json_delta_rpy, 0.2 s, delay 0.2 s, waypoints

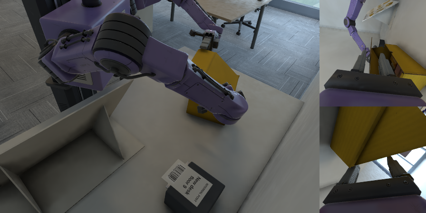R 583 -63 106, 15 85 -50, -60 48 64, 80. L 456 131 161, -16 -99 0, 7 -1 -100, 38. Base. Camera 442 -681 596, -13 70 -70, 97 24 5

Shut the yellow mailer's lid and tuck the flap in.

{"right": {"position": {"x": -0.8, "y": 0.7, "z": -0.3}, "rotation": {"roll": -0.2, "pitch": 0.0, "yaw": 0.1}}, "left": {"position": {"x": -67.6, "y": 16.3, "z": 19.0}, "rotation": {"roll": 10.3, "pitch": -9.4, "yaw": -17.1}, "grip": 1.00}, "base": {"forward": 0.3, "left": 0.0, "turn_left": 0.0}}
